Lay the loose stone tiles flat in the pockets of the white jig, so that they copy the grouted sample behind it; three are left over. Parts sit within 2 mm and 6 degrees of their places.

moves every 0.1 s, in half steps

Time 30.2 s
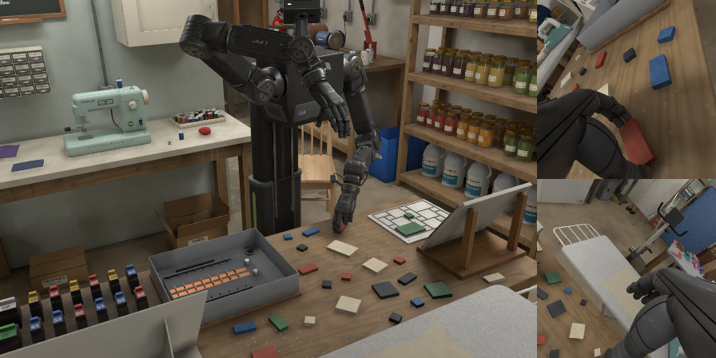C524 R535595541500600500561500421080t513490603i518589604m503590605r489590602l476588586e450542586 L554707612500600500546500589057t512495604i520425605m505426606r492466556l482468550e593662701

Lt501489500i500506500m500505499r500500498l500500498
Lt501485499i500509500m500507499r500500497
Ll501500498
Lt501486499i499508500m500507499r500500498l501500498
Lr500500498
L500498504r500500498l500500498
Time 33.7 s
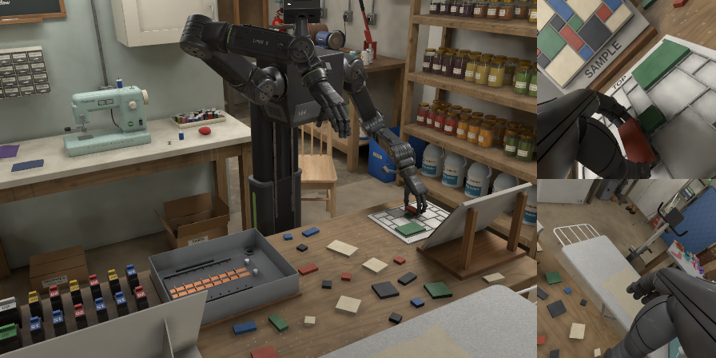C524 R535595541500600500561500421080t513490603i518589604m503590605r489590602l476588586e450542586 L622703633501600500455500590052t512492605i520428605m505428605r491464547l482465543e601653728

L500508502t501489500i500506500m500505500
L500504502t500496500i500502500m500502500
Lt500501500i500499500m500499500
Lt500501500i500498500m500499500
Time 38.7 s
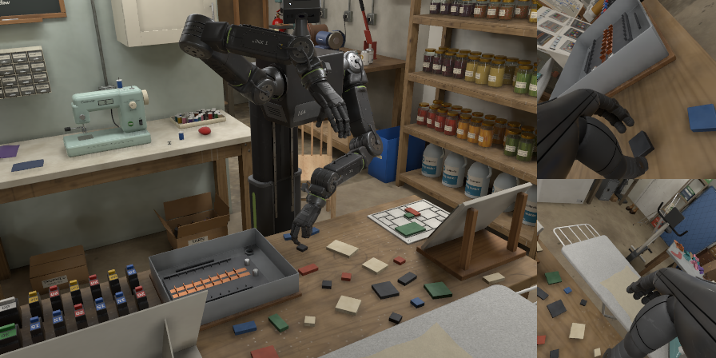C524 R535595541500600500561500421080t513490603i518589604m503590605r489590602l476588586e450542586 L519701583500600500570500571038t513486604i520436605m505435605r492466555l482467550e582651657

L498530492e501484478
L500524498e501488484
L500520502t500497500i500503500m500503500e503490488
L502514502t500492500i500508500m500508500e502492492
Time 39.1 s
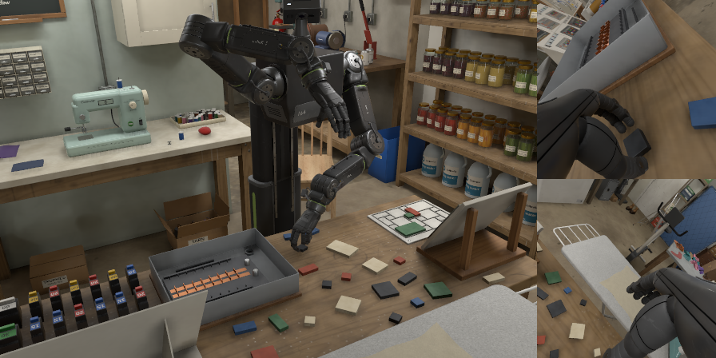C524 R535595541500600500561500421080t513490603i518589604m503590605r489590602l476588586e450542586 L518706582500600500570500571037t513486604i520436605m505436605r492466555l482467550e582649654

L502508502t500496500i500504500m500504500e500496494
Lt500494499i500502499m500502499r500500499l501500499
Lt500499500i500502500m500502500r500500501l501500500
Lt500497500i500504500m500504500r500500501
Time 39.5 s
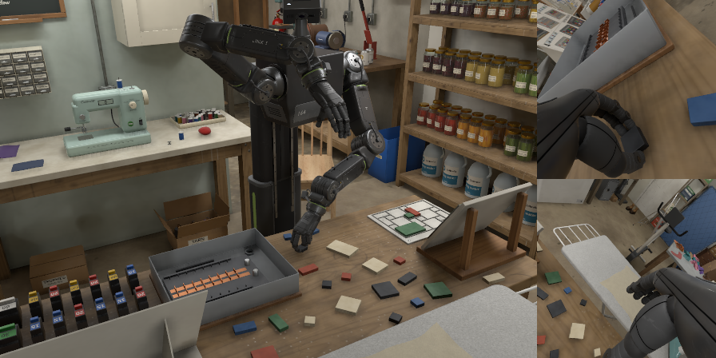C524 R535595541500600500561500421080t513490603i518589604m503590605r489590602l476588586e450542586 L518707582500600500570500571026t513479604i520441605m505441605r492466555l482467550e583649654

L500500504500502500500
Lt500499500i499500500m500501500
Lt500494499i499501499m500501499r500500499
Lt501489498i499504499m500504499r500500497l500500498
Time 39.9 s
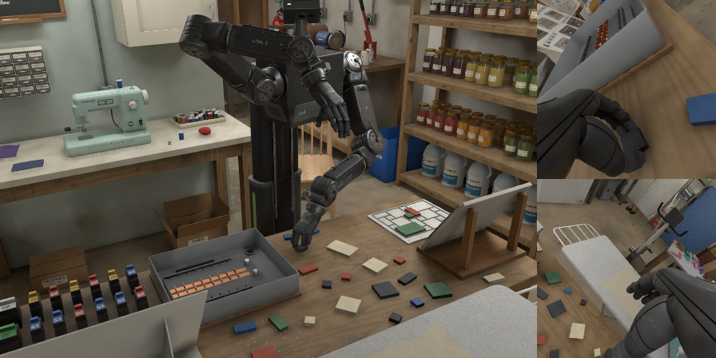C524 R535595541500600500561500421080t513490603i518589604m503590605r489590602l476588586e450542586 L518707582500600500571500571024t513479604i519442605m505442605r492466556l483467550e583648654

L500498502t501487497i500506499m500506498
L502488502i500506499l500500498
L506476504t501487497i500507499m500507498r500500498l500500498e518488491
L524466511500502500500r500500498e546480492
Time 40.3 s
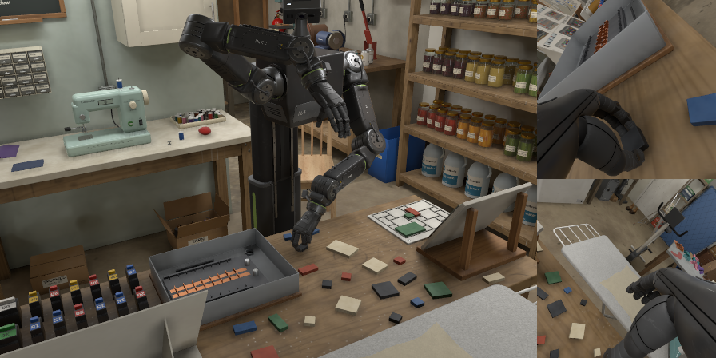C524 R535595541500600500561500421080t513490603i518589604m503590605r489590602l476588586e450542586 L519706582500600500571500571022t513478604i520443605m506443605r492466553l482467547e583648654

L549460518500506500500m499507498r500500498l500500498e568478499
L581462531500510500500i499507498r500500498e593478516
L612466539500514500500
L630472547500516500500t501487496r500500498l500499498
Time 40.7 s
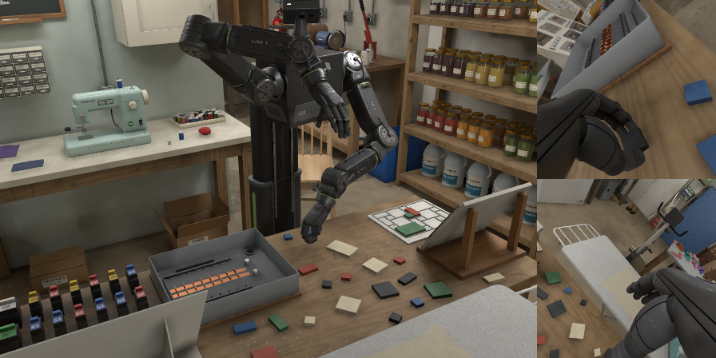C524 R535595541500600500561500421080t513490603i518589604m503590605r489590602l476588586e450542586 L529700586500600500573500568022t513478605i520444605m505443605r492466550l482467546e596645655

L638476550500516500500
L642482550502516502500e605472564
L642486550502516500500r500499498l500499499e595470566
L642490552502518500500
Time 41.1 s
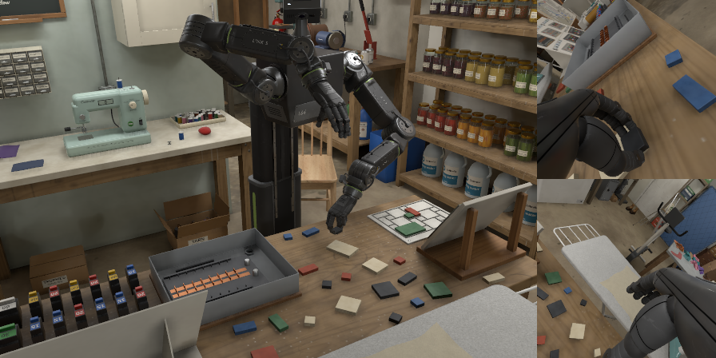C524 R535595541500600500561500421080t513490603i518589604m503590605r489590602l476588586e450542586 L550697593500600500579500561022t513478604i520444605m505443605r492466549l482466544e613641665

L644492550500518500500
L644494550500518500500
L644498550500518500500r499499499l500500499
L644500550502518500500
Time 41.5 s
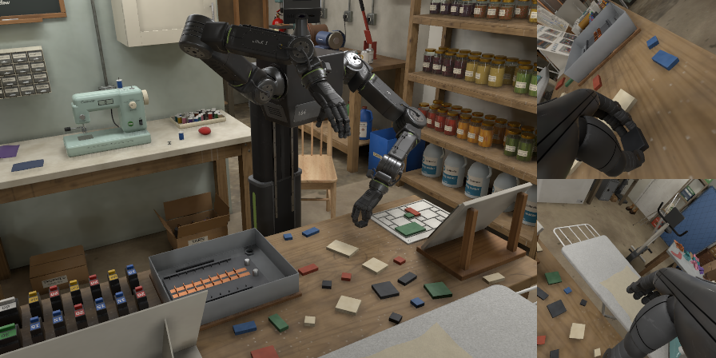C524 R535595541500600500561500421080t513490603i518589604m503590605r489590602l476588586e450542586 L572696601500600500584500554022t513478604i520444605m505443605r492465547l482465543e625635676

L642504550502516500500
L628508545500514502500
L608512539500512500500
L577514529500510500500
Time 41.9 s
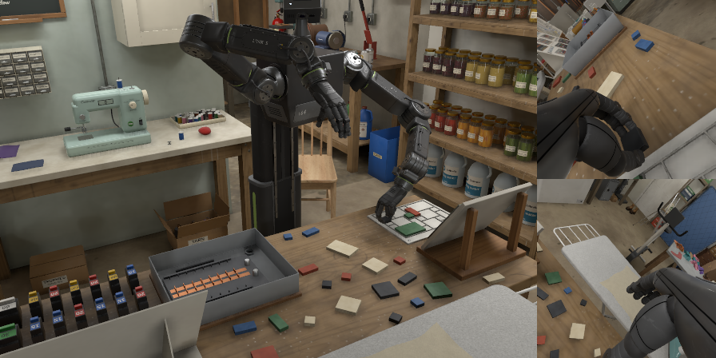C524 R535595541500600500561500421080t513490603i518589604m503590605r489590602l476588586e450542586 L593698607500600500589500546022t513478604i520444605m505443605r491465547l481465542e631632685

L551514520
L526512511
L512506505
hold
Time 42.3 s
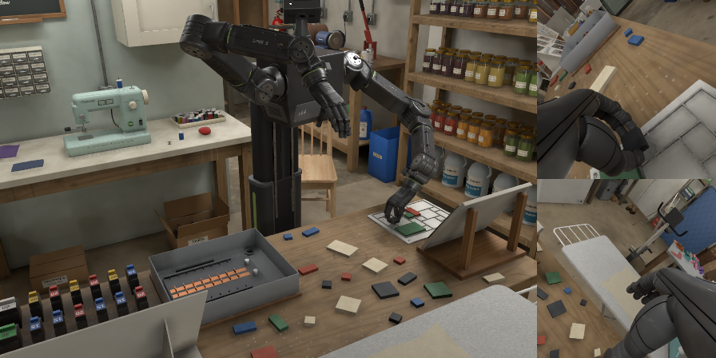C524 R535595541500600500561500421080t513490603i518589604m503590605r489590602l476588586e450542586 L599700610500600500590500544022t513478604i520444605m505443605r491465547l481465542e632631687

hold
hold
L500510502
L500520502
L500526502
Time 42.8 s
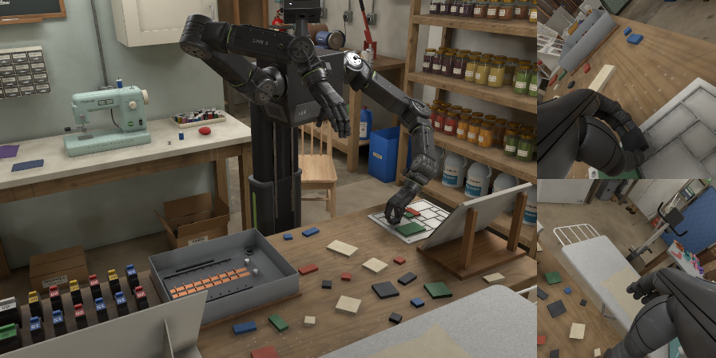C524 R535595541500600500561500421080t513490603i518589604m503590605r489590602l476588586e450542586 L600701610500600500590500544022t513478604i520444605m505443605r491465547l481465542e631632686

L500522502
L500516502
Lt501490498i499505499m500505499r500499500
L498504502500502500500t500497500i500502500m500502500r500499500
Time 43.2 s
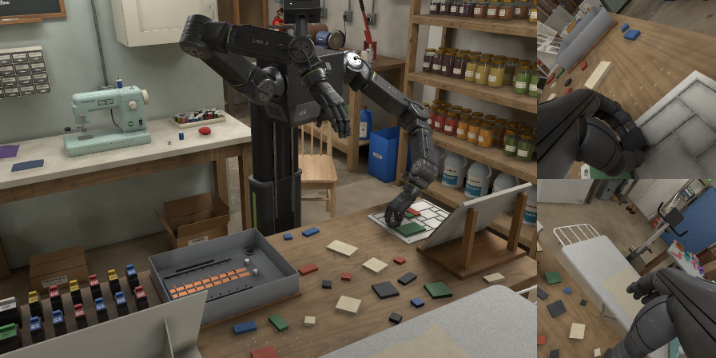C524 R535595541500600500561500421080t513490603i518589604m503590605r489590602l476588586e450542586 L600704610500600500590500544022t513478604i520444605m505444605r491465547l481465542e630633686

Lt500501500i500499500m500499500r500501500
Lt500501500i500499500m500498500r500501500
Lt500501500i500498500m500497500
Lt500502500i500497500m500497500
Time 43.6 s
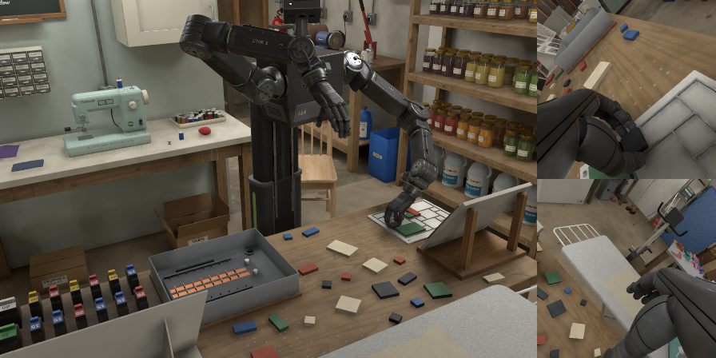C524 R535595541500600500561500421080t513490603i518589604m503590605r489590602l476588586e450542586 L600705610500600500590500543026t512481605i520442606m505442605r491465547l481465542e630633686

Lt500503500i500497500m500497500
Lt500502500i500497500r500500501l500500501
Lr500499504l501502502
Lm500499500r500501504l500501504
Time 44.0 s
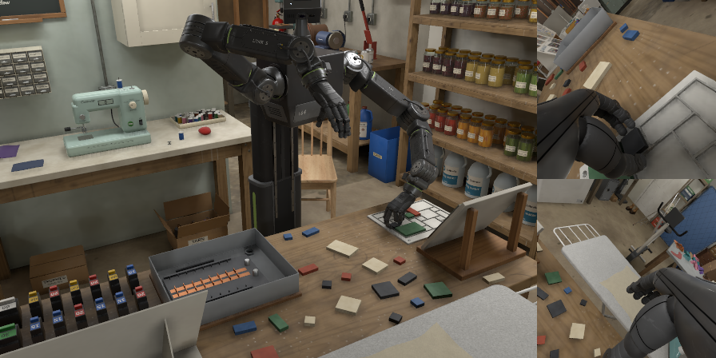C524 R535595541500600500561500421080t513490603i518589604m503590605r489590602l476588586e450542586 L600705610500600500590500543031t512483605i520439606m505439605r491465548l482466543e630633686

Ll501501505
Lr500502503
Lr500501503l501501503
Ll500501502
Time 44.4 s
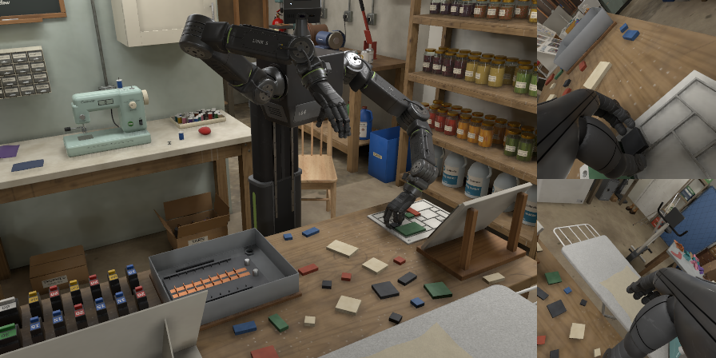C524 R535595541500600500561500421080t513490603i518589604m503590605r489590602l476588586e450542586 L600705610500600500590500543032t512483605i520438606m505438605r492467553l482467548e630633686

Lr500500502
Ll500500501
hold
L500498502r500499501
L500488502
L498476500
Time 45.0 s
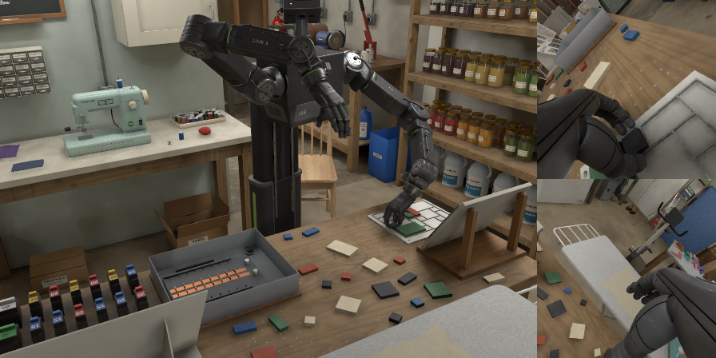C524 R535595541500600500561500421080t513490603i518589604m503590605r489590602l476588586e450542586 L600704610500600500590500543032t512483605i520438606m505438605r492466555l482467550e630633686

L480464499
L458458498500504500500t500502500i500498500m500498500e510484492
L424460495500506500500t500503500i500497500m500497500
L394466493500510500500
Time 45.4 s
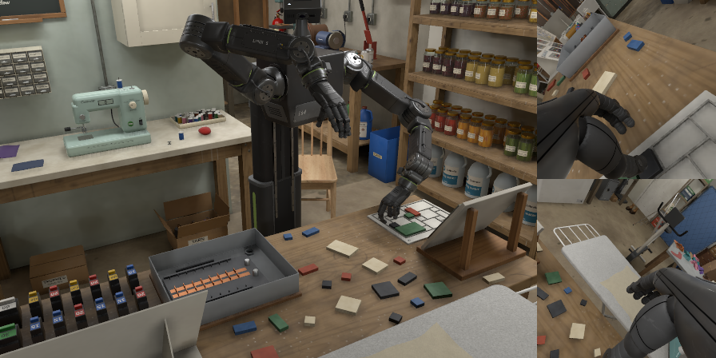C524 R535595541500600500561500421080t513490603i518589604m503590605r489590602l476588586e450542586 L593698609500600500591500542036t512485605i520436606m505436605r492466555l482467550e631631685

L372472491500512500500
L362480492500512500500
L360484492500512500500
L357488490500512500500
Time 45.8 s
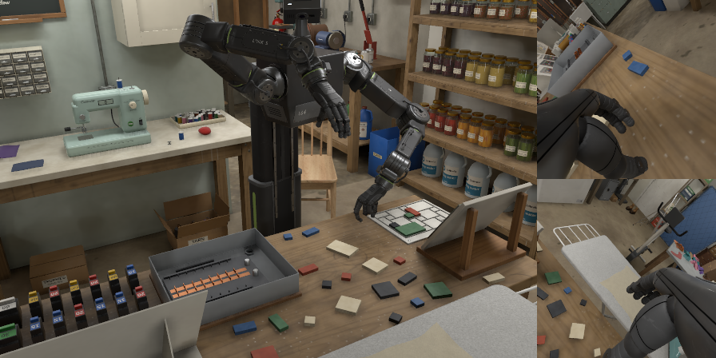C524 R535595541500600500561500421080t513490603i518589604m503590605r489590602l476588586e450542586 L572695607501600500593499536038t512486605i520435606m505435605r492466555l482467550e628633678

L357492490500512502500
L357494490500512502500e441522430
L358498492498512502500
L357500490498514500500
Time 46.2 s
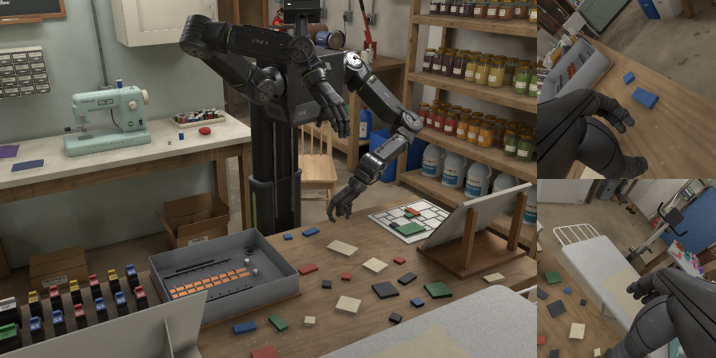C524 R535595541500600500561500421080t513490603i518589604m503590605r489590602l476588586e450542586 L549694605500600501596500529038t512486605i520435606m505435605r492466555l482467550e619637668

L358502492498514500500
L358504492500512500500
L358506492498512500500
L362510492498512500500
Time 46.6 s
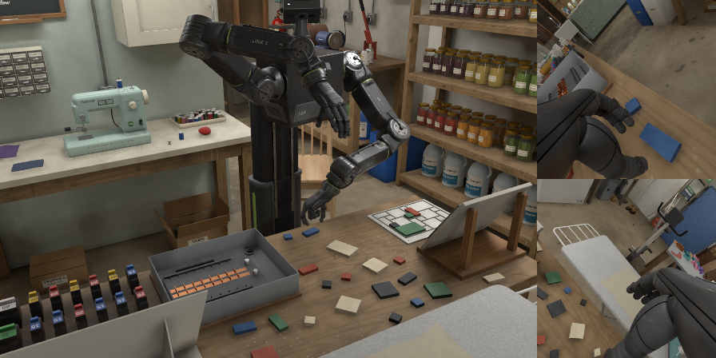C524 R535595541500600500561500421080t513490603i518589604m503590605r489590602l476588586e450542586 L527696603501600501597499523038t512486605i520435606m505435605r492466555l482467550e605641657

L376514491498512502500
L398518494
L426520497498506502500
L452518500498504500500
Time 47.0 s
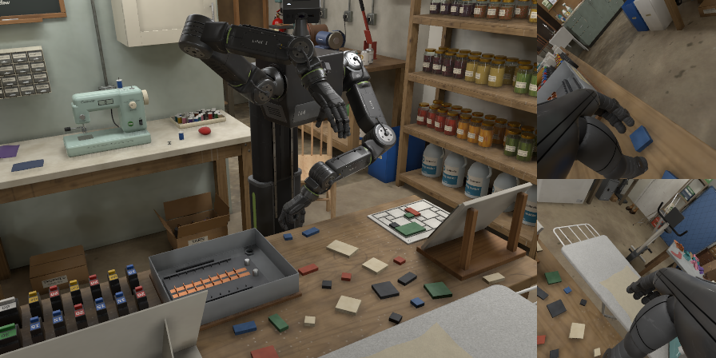C524 R535595541500600500561500421080t513490603i518589604m503590605r489590602l476588586e450542586 L511698602500600501598500518038t512486605i520435606m505435605r492466555l482467550e591643651

L476512501
Le482508501
L496502502
hold
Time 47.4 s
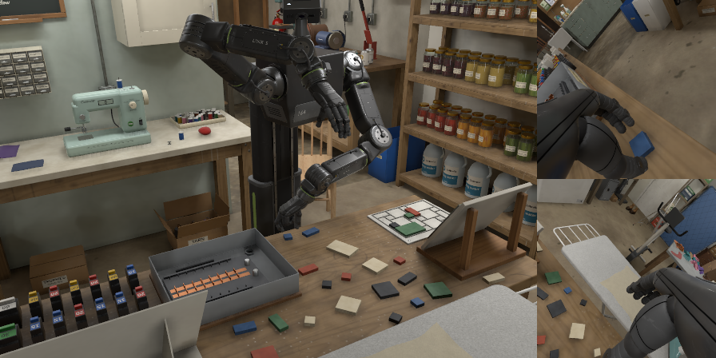C524 R535595541500600500561500421080t513490603i518589604m503590605r489590602l476588586e450542586 L509700601500600500599500517038t512486605i520435606m505435605r492466555l482467550e588644651

L500500502
hold
L500502502
L496510498500498500500
L490522492500494502500
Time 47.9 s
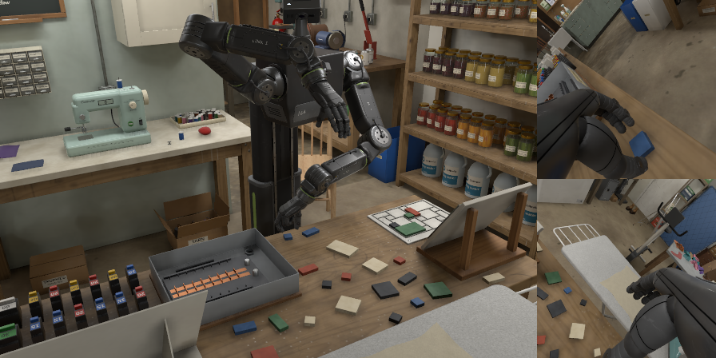C524 R535595541500600500561500421080t513490603i518589604m503590605r489590602l476588586e450542586 L509700601500600500598500517038t512486605i520435606m505435605r492466555l482467550e587645651

L490528492
L494528496
L498524500
L500520502t500496500i500503500m500503500
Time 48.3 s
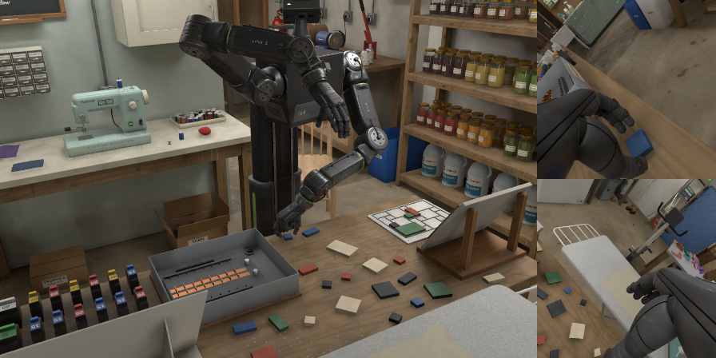C524 R535595541500600500561500421080t513490603i518589604m503590605r489590602l476588586e450542586 L508705600499600500598500520038t512486605i520435606m505435605r492466555l482467550e584646651

L500514504t500490500i500509500m500509500
L500508504t501497500i500502500m500502500
Lt501493499i499504499m500503499r500500499l500500499
L500502502t500497500i500505500m500504500r500501500l501500500
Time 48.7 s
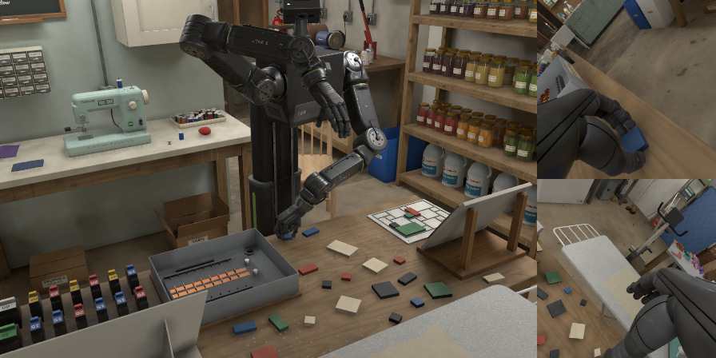C524 R535595541500600500561500421080t513490603i518589604m503590605r489590602l476588586e450542586 L508707600499600500598501520027t513480605i520440605m505440605r492466555l482467550e584647652

Lt500496500
Lt500499500i500500499m500499500r500500501
Lt501493498i499501499m500501499r500499499l500500499
Lt501488497i499504499m500503498r500500498l500500498
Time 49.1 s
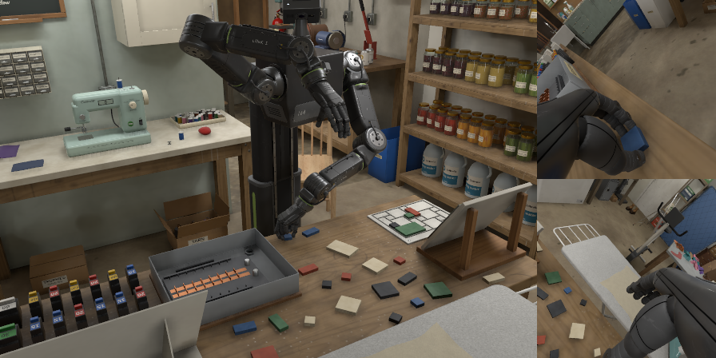C524 R535595541500600500561500421080t513490603i518589604m503590605r489590602l476588586e450542586 L508707600499600500598500520024t513478605i520442605m505441605r492466555l483467550e584647652

L500498502t501487496i499506499m500506498r500500497
L502488504i499507498l501500498
L506478504t501488497i499508498m500507498r500500498l501500498
L526468509500498500500r500500498
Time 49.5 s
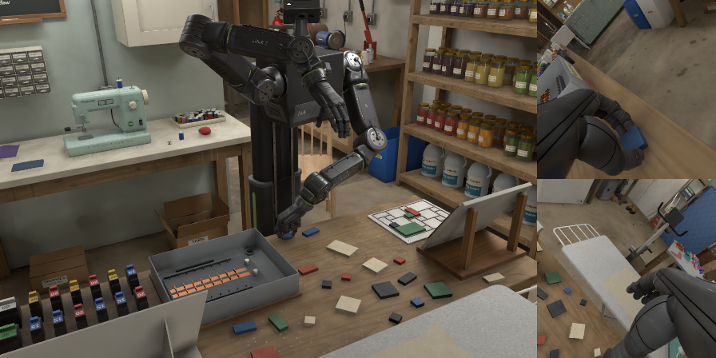C524 R535595541500600500561500421080t513490603i518589604m503590605r489590602l476588586e450542586 L508706600500600500598500520022t513477604i520442605m505442605r492466552l483467547e584646652

L553464516500496500500r500500498l500500498
L587466524500494500500
L613470529500494500500t501487496r500500498l500500498
L632474534500492500500
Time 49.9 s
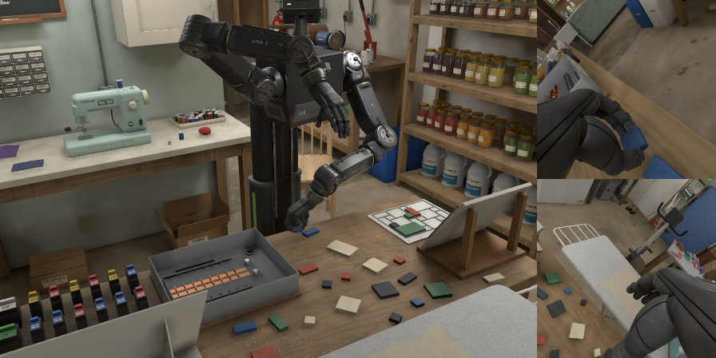C524 R535595541500600500561500421080t513490603i518589604m503590605r489590602l476588586e450542586 L519701603499600500597501522022t513477604i520443605m506443605r492467550l482467545e596645656

L640480538500492500500
L644484540500492500500r500499498l500499499
L644486542502492500500e603468574
L644488542502492500500e597464576
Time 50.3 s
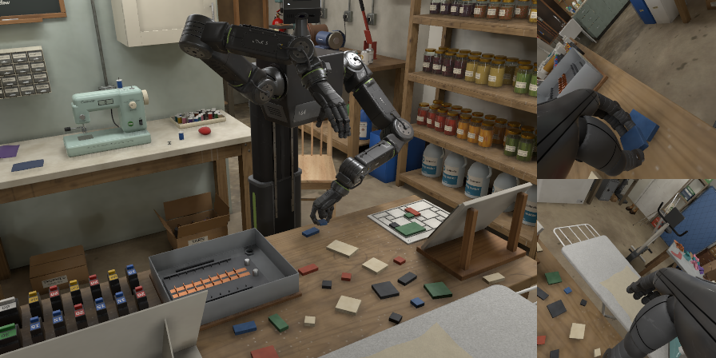C524 R535595541500600500561500421080t513490603i518589604m503590605r489590602l476588586e450542586 L540698608499600499596501527022t513477604i520443605m506443605r492466548l482466544e613643667

L644490544502490498500e589460578
L644492544502490498500
L644494546500490500500
L644496546500492500500r499499499l500499499
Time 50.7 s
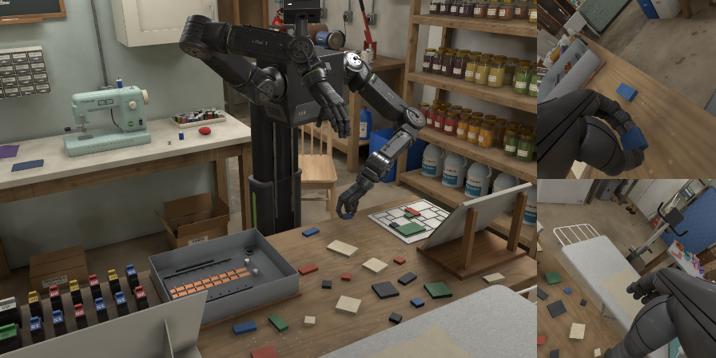C524 R535595541500600500561500421080t513490603i518589604m503590605r489590602l476588586e450542586 L563697615500600500595500532022t513477604i520443605m506443605r492466548l482466544e626637680

L642496550500492500500
L642498550502492500500
L640500552502490500500
L640502554500490500500
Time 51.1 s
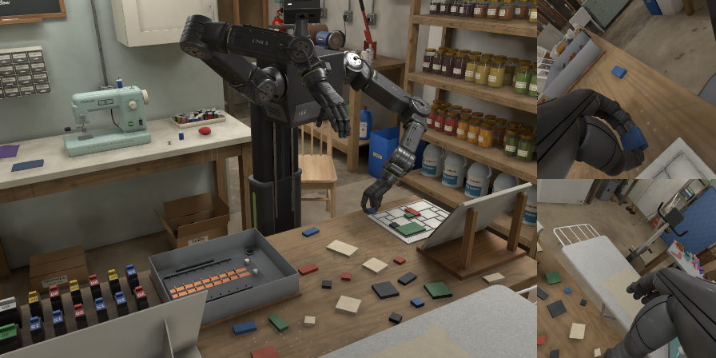C524 R535595541500600500561500421080t513490603i518589604m503590605r489590602l476588586e450542586 L585696622499600500593501536022t513477604i520443605m506443605r491465547l482465543e634630694

L637502560500490500500
L635504566500492498500
L627508571500492498500e517462567
L607512572500492498500
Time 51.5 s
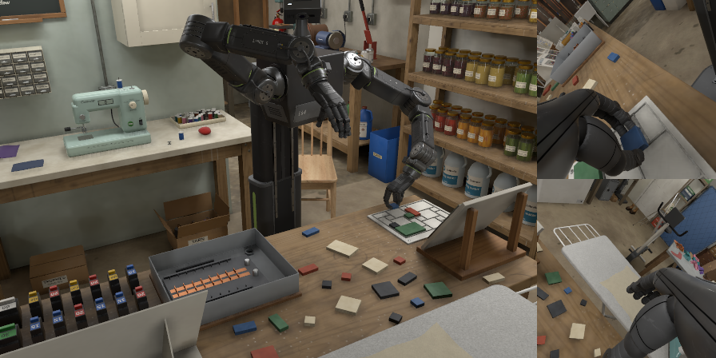C524 R535595541500600500561500421080t513490603i518589604m503590605r489590602l476588586e450542586 L606697632500600500591501540022t513477604i520443605m506443605r491465547l482465543e637625706

L583514569
L551512560502494500500
L526510547
L509506530
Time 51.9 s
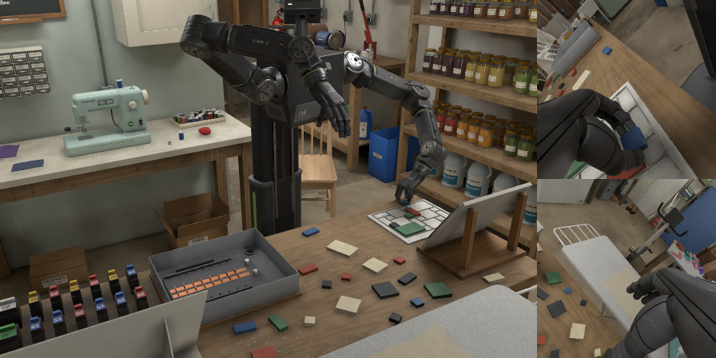C524 R535595541500600500561500421080t513490603i518589604m503590605r489590602l476588586e450542586 L617699641500600500590500543022t513477604i520443605m506443605r491465547l482465543e638621714

hold
L498502506
hold
hold
hold
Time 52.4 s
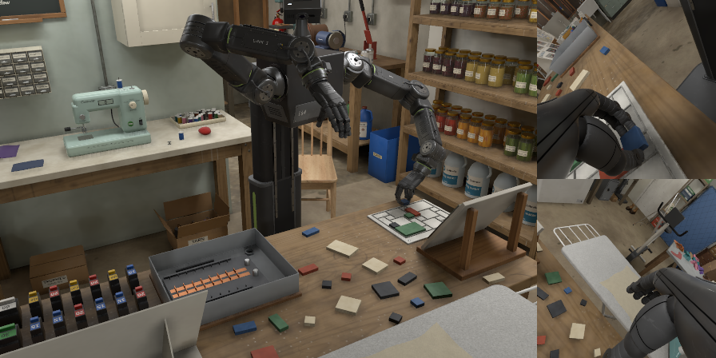C524 R535595541500600500561500421080t513490603i518589604m503590605r489590602l476588586e450542586 L617700643500600500590500544022t513477604i520443605m506443605r491465547l482465543e638621715

L498498502
hold
L498504502
L498516500498500498500
L498522500
L500524500
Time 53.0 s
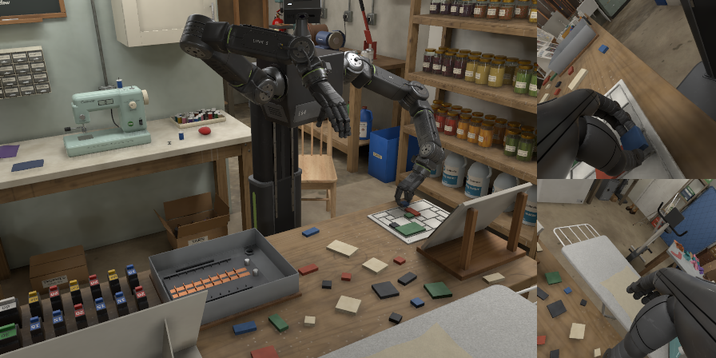C524 R535595541500600500561500421080t513490603i518589604m503590605r489590602l476588586e450542586 L617702643500600500590500544022t513477604i520443605m506443605r491465547l482465543e637622715

L500518500
L498512500
Lt501493498i500503499m500503499
L498502502t501500500i500501500m500501500
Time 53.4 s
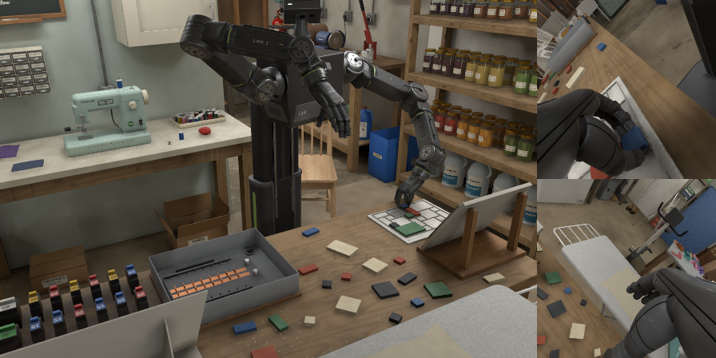C524 R535595541500600500561500421080t513490603i518589604m503590605r489590602l476588586e450542586 L617704643500600500590500544023t513478604i520442605m506442605r491465547l482465543e637623714

L500502502t500501500i500499500m500499500
Lt500501500i500498500m500498500
Lt500501500i500497500m500497500
Lt500502500m500497500
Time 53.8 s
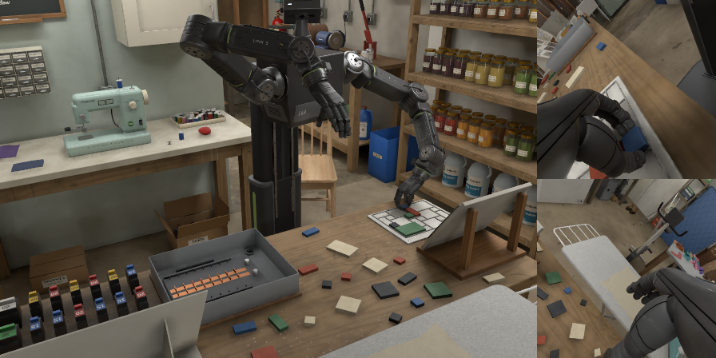C524 R535595541500600500561500421080t513490603i518589604m503590605r489590602l476588586e450542586 L617705643500600500590500544027t513480604i520440605m506440605r491465547l482465543e637623714

Lm500499500
Lt500503500m500499500r500501503l500500502
Ll500501503
Lr500501506l501502505
Li500499500l500501503
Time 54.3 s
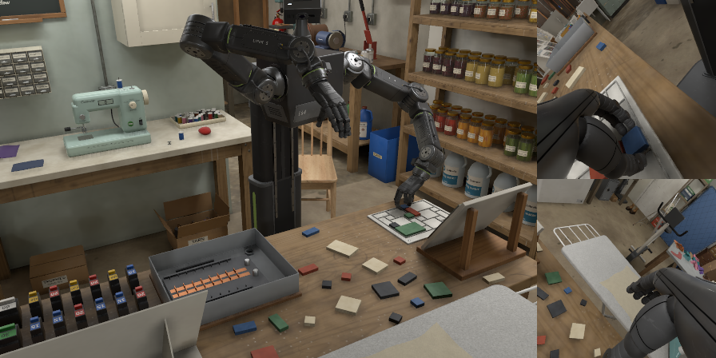C524 R535595541500600500561500421080t513490603i518589604m503590605r489590602l476588586e450542586 L617705643500600500590500544031t513483604i520439605m506438605r491466551l482466546e637623714

Ll500500503
Lr500500502l500500501
Ll500500501
Lr500500502l501500501
hold
L498498502
Ll500500501
hold
L498498500
hold
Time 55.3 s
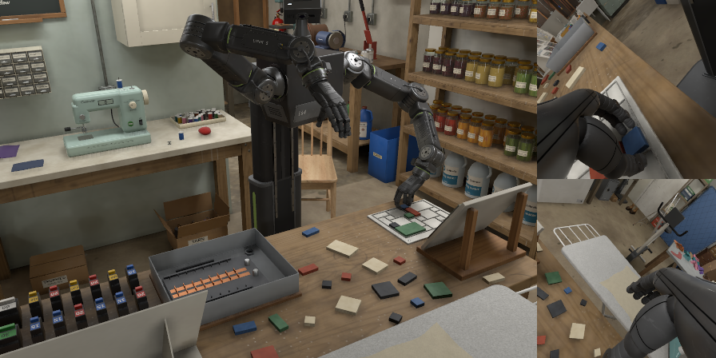C524 R535595541500600500561500421080t513490603i518589604m503590605r489590602l476588586e450542586 L617704643500600500590500544032t513483604i520438605m506438605r491466556l482467550e637623714

hold
hold
L498488502
L494476500
L478464495500498500500
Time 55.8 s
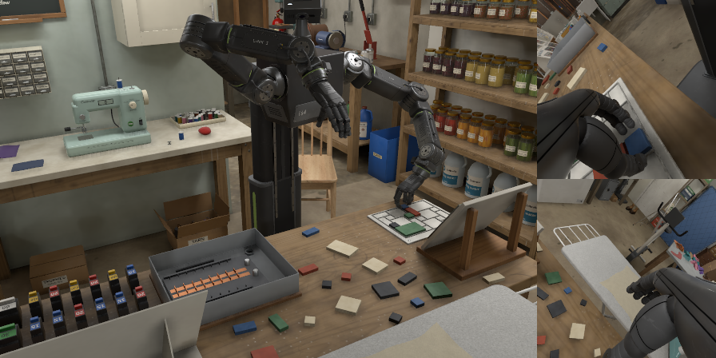C524 R535595541500600500561500421080t513490603i518589604m503590605r489590602l476588586e450542586 L617702643501600500590500544032t513483604i520438605m506438605r491466556l482467550e637622715

L455458486t500503500i500497500m500497500
L423460471500496500500t500509500i500492500m500491500
L394466460500496500500t500514500i500487500m500486500
L374472451500494502500t500515500i500485500m500485500e496520454
